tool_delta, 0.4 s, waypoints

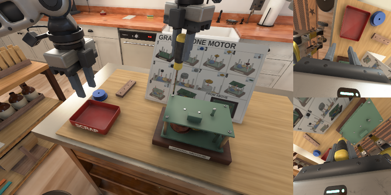R 96 163 378, 0 100 0, 61 0 -80, 29. L -170 233 309, 0 100 0, 30 0 96, 38. Base. Head 18 41. Camera 456, 0 66 75, 100 0 0

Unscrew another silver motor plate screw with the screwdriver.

R499501500500500612490 L500500500 B500500500
